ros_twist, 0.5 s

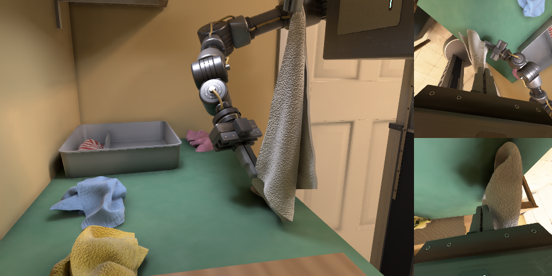R 415 83 77, -28 66 -69, -92 -39 0, 2. L 385 161 401, 1 -24 -97, 54 -82 21, 3. Base. Camera 617 674 301, -16 -96 -24, -99 16 0

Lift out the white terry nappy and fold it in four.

right_twist: {linear: {x: -0.001, y: -0.018, z: 0.010}, angular: {x: -0.04, y: -0.01, z: -0.03}}
right_gripper: {position: 0.002}
left_twist: {linear: {x: -0.001, y: 0.003, z: -0.001}, angular: {x: 0.00, y: -0.02, z: -0.12}}
left_gripper: {position: 0.005}
cmd_vel: {linear: {x: 0.000, y: 0.000}, angular: {z: 0.000}}
